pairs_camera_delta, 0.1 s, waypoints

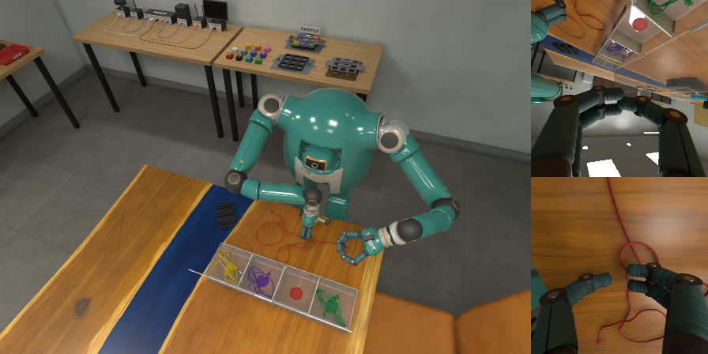R 184 239 1425, 3 71 70, -40 65 -64, 18, tips 0 -18 130, 12 17 131, -12 17 131. L 242 246 1109, -83 37 42, 9 83 -55, 0, tips 0 6 129, 12 -3 130, -12 -3 130. Base. Camera 2017, -4 -66 -75

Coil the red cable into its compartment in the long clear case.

R: position x=-6 y=+6 z=-8 rotation rx=+0.5 ry=+0.3 rz=+0.1 grip=+1 thumb thumb_x=+0 thumb_y=+0 thumb_z=+0 index index_x=+0 index_y=+0 index_z=+0 middle middle_x=+0 middle_y=-1 middle_z=+0 | L: position x=+0 y=+0 z=+0 rotation rx=-0.3 ry=+0.3 rz=+0.0 thumb thumb_x=+0 thumb_y=+0 thumb_z=-1 index index_x=+0 index_y=+0 index_z=+0 middle middle_x=+0 middle_y=+0 middle_z=+0 | base forward=+0 left=+0 turn_left=+0.0
